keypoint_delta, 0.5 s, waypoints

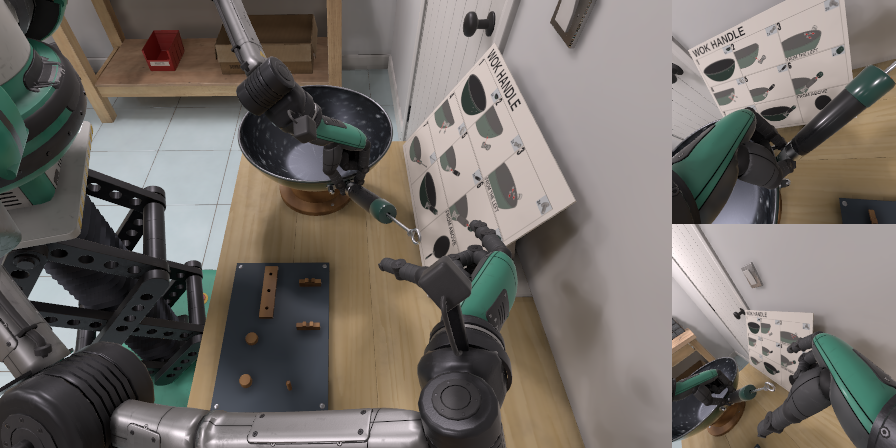R 109 368 261, -33 49 81, 91 -6 41, 72, tips 15 -12 123, 16 106 124, 7 44 74, -10 40 66, -22 39 60. L 19 493 476, 9 98 -19, -92 1 -39, 0, tips 16 -36 123, 17 -55 125, 7 -45 63, -11 -43 56, -22 -42 51. Base. Camera 646, -1 78 62, 100 1 0

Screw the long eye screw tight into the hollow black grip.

R498505505522492512478507486t500517501i500481502m500500500r500500499l500500500 L501499501497500499497500498t503465482i506530483m500500500r500500500l500500500 B500500500
